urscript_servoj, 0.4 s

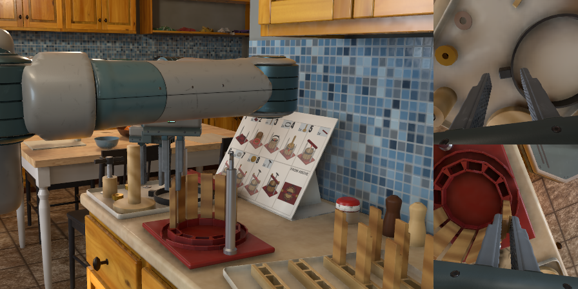R joints 91 6 -88 104 -89 92 -139, 492 85 135, 0 0 -100, -83 55 0, 13. L joints 89 61 -99 97 88 -80 -99, 597 434 53, 0 0 -100, 70 -71 0, 46. Torso joints 774. Base. Camera -26 -955 443, 51 84 -18, 85 -52 1
servoj([1.5849, 0.1109, -1.5421, 1.8131, -1.5499, 1.5998, -2.4223]) # right
rq_move(229) # right
servoj([1.5532, 1.0718, -1.7193, 1.6968, 1.5359, -1.4049, -1.7312]) # left
rq_move(163) # left
set_torso([0.774])
set_base([0.000, 0.000, 0.0000])

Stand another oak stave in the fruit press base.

servoj([1.5741, 0.1152, -1.5498, 1.8200, -1.5671, 1.5890, -2.4203]) # right
rq_move(254) # right
servoj([1.5528, 1.0709, -1.7194, 1.6947, 1.5363, -1.4048, -1.7324]) # left
set_base([0.000, 0.000, 0.0002])
